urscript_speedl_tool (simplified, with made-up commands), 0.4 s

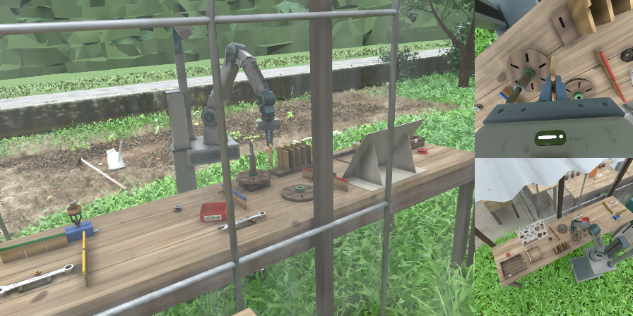R 124 454 1699, 0 100 1, 100 0 4, 7. Base. Camera 1464, -3 29 96, 100 9 0

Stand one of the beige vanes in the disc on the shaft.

speedl(in_tool([-0.250, -0.085, -0.030, 0.01, -0.01, 1.04]), a=5)
rq_move(255)
set_base([0.000, 0.000, 0.000])
